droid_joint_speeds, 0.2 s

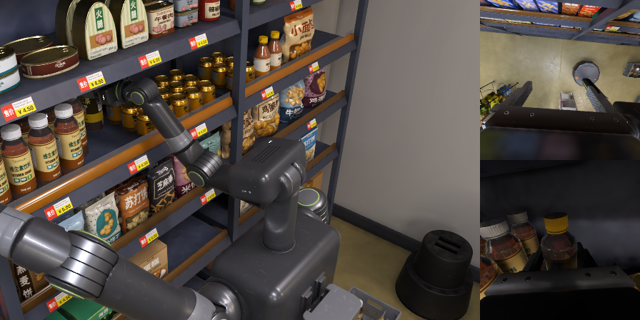R joints 86 10 61 11 -65 8, 828 -95 1623, 96 21 -18, 21 -98 0, 61. L joints -14 146 50 145 -110 -26, 397 565 1612, 0 0 -100, 0 -100 0, 110. Torso joints 930. Camera -387 773 2298, 50 -68 -54, -79 -61 4

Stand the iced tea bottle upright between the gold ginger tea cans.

[-0.21, 0.02, 0.69, -0.02, -0.48, 0.08, 0.54, 0.01, 0.00, 0.00, 0.00, 0.00, 0.00, 0.00, 0.000]
